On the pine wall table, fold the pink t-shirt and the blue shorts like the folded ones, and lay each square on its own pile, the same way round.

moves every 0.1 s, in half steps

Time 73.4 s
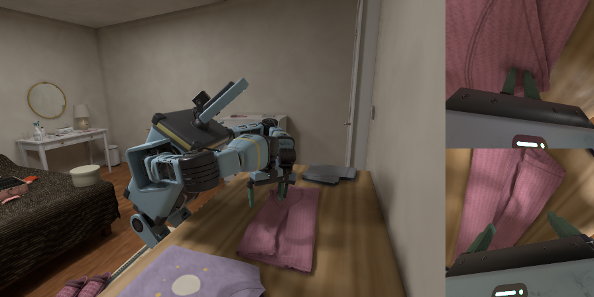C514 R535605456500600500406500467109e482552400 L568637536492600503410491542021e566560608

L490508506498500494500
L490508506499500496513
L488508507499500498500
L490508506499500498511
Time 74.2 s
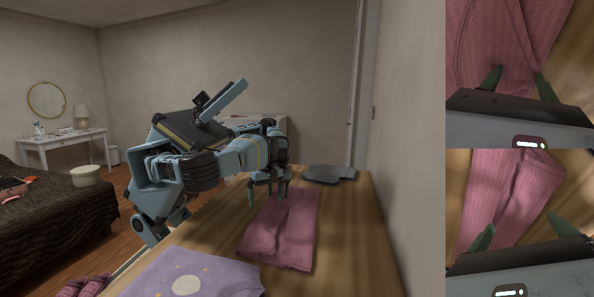C514 R535605456500600500406500467109e482552400 L563637538498600501410498543069e565560612

L486508508e500496504
L488508507501500502511
L488506507
L490506508501498502510
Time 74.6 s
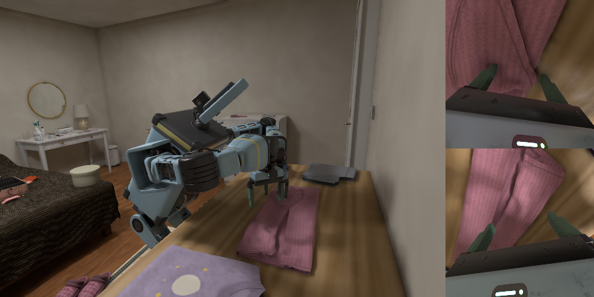C514 R535605456500600500406500467109e482553400 L561637539499600500410499543090e564559613

L486506508
L488506507
hold
L495506504
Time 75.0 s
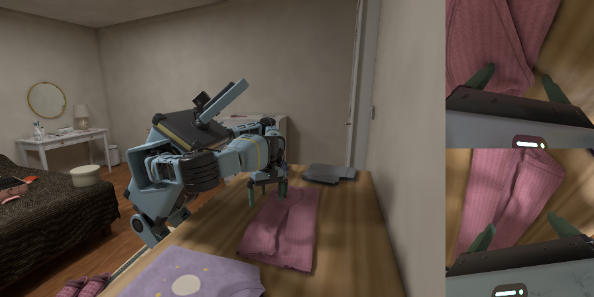C514 R535605456500600500406500467109e482553400 L559637540499600500409500542100e564559614

hold
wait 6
R500500500500498500500
R501500502500496500500 L497502503
R500500504500494500500 L497496503
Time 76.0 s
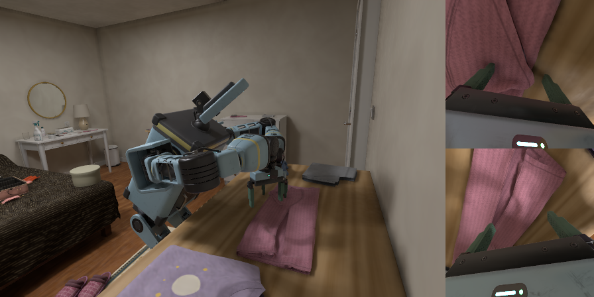C514 R535605456500600500406500465109e482553400 L559637540499600500409499542100e564559614

R500500506500492500500 L497492503
R501500508500492500500 L499488503
R500500511500492500500 L500484500
R500500511500490500500 L500482500
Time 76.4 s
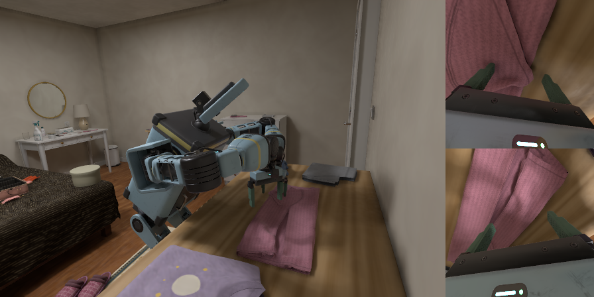C514 R535605458500600500408500460109e483553401 L559635540498600501409498542100e563558615

R499500513500488500500 L500480500
R499500515500488500500 L500478500
R500500517500488500500 L500476500500496500500
R499500520500486500492 L501476497500490500500
